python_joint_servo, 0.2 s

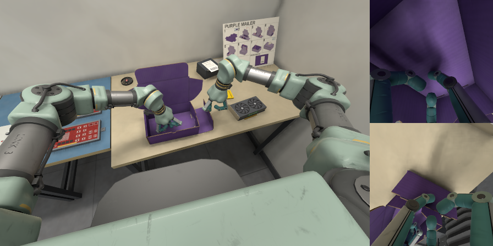R joints 69 47 -78 93 -126 96 15, 515 -245 81, 0 18 -98, -100 -1 0, 10, tips 0 0 146, 17 9 108, -16 10 108. L joints 81 12 -111 83 -109 60 57, 502 -35 18, 2 -26 -97, 100 1 2, 10, tips 0 0 147, 16 -10 109, -17 -9 108. Torso joints 444. Base. Head -13 55. Camera 94 -18 628, 55 -12 -82, -22 -98 0
right.servo_j([1.206, 0.813, -1.366, 1.617, -2.196, 1.667, 0.256])
right.gripper.move(0.010)
right.move_thumb(0.000, 0.000, 0.146)
right.move_index(0.017, 0.009, 0.108)
right.move_middle(-0.016, 0.010, 0.108)
left.servo_j([1.416, 0.204, -1.941, 1.449, -1.899, 1.050, 0.988])
left.gripper.move(0.010)
left.move_thumb(0.000, 0.000, 0.147)
left.move_index(0.016, -0.010, 0.109)
left.move_middle(-0.017, -0.009, 0.108)
torso.move(0.444)
base.move(0.000, 0.000, 0.000)
head.move(-0.221, 0.964)

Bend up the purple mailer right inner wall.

right.servo_j([1.257, 0.690, -1.474, 1.633, -2.344, 1.757, 0.387])
right.gripper.move(0.011)
right.move_thumb(0.000, -0.002, 0.147)
right.move_index(0.016, 0.009, 0.108)
right.move_middle(-0.016, 0.009, 0.108)
left.servo_j([1.403, 0.199, -1.947, 1.435, -1.901, 1.046, 0.987])
left.gripper.move(0.018)
left.move_thumb(0.000, 0.013, 0.153)
left.move_index(0.016, -0.009, 0.109)
left.move_middle(-0.017, -0.010, 0.108)
base.move(0.000, 0.000, -0.001)
head.move(-0.219, 0.963)
